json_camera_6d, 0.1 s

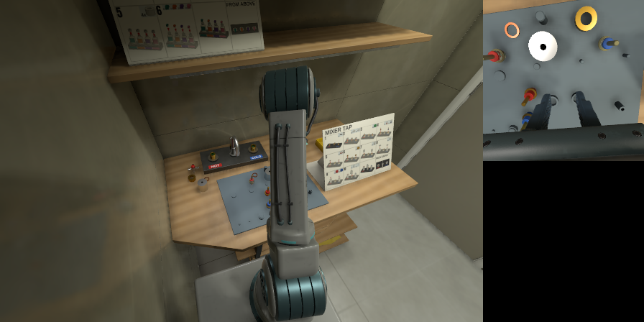R 188 67 866, 0 69 72, 96 -21 20, 37. Base. Head -17 46. Camera 772, 0 -70 -72
{"arm": {"position": [0.188, 0.067, 0.866], "rotation": [-0.288, -0.693, 0.661, 0.958, -0.207, 0.200], "gripper": 0.037}, "base": [0.000, 0.000, 0.000], "head": [-0.293, 0.802]}

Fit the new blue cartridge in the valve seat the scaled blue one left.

{"arm": {"position": [0.153, 0.111, 0.831], "rotation": [-0.289, -0.688, 0.666, 0.957, -0.206, 0.202], "gripper": 0.037}, "base": [0.000, 0.000, 0.000], "head": [-0.293, 0.802]}
